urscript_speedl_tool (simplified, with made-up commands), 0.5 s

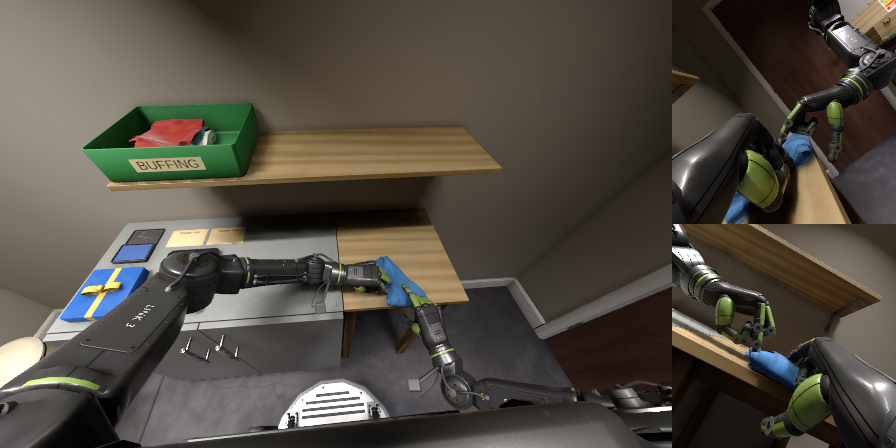R 201 645 266, -29 57 77, -5 -81 58, 55, tips 15 -1 124, 15 95 125, 7 44 74, -10 41 66, -22 39 59. L 141 620 290, 66 75 -3, -75 66 5, 0, tips 21 -44 80, 17 -48 125, 6 -43 74, -10 -40 66, -22 -38 60. Base. Camera 1441, 0 74 67, 100 0 0

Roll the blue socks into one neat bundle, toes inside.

right: speedl(in_tool([-0.002, -0.002, 0.003, 0.00, 0.00, 0.00]), a=5)
right: rq_move(111)
right: set_thumb([0.000, 0.000, 0.000])
right: set_index([0.002, -0.002, 0.000])
right: set_middle([0.000, -0.002, 0.002])
right: set_ring([0.000, 0.000, 0.000])
right: set_little([0.000, 0.000, 0.000])
left: speedl(in_tool([0.000, 0.000, 0.000, 0.00, 0.00, 0.00]), a=5)
left: rq_move(255)
left: set_thumb([0.000, 0.000, 0.000])
left: set_index([0.000, 0.000, 0.000])
left: set_middle([0.000, 0.000, 0.000])
left: set_ring([0.000, 0.000, 0.000])
left: set_little([0.000, 0.000, 0.000])
set_base([0.000, 0.000, 0.000])
